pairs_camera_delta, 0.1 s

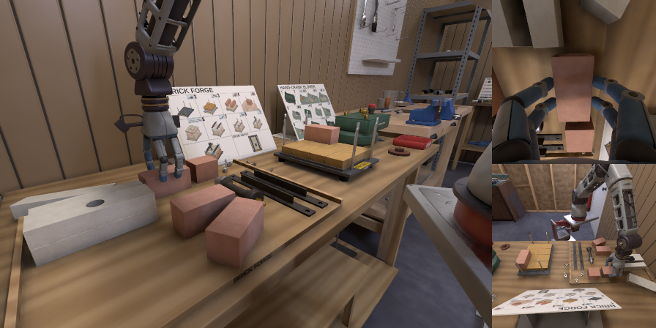R -208 16 579, 0 94 34, -66 -25 71, 54, tips 18 -36 147, 18 34 147, -18 34 147, -18 -36 147. Base. Camera 1096, -1 -94 -34

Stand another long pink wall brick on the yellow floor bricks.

position x=+0 y=+0 z=+0 grip=-19 thumb thumb_x=+0 thumb_y=+29 thumb_z=-9 index index_x=+0 index_y=-42 index_z=-17 middle middle_x=+0 middle_y=-42 middle_z=-17 ring ring_x=+0 ring_y=+44 ring_z=-17 | base forward=+0 left=+0 turn_left=+0.0
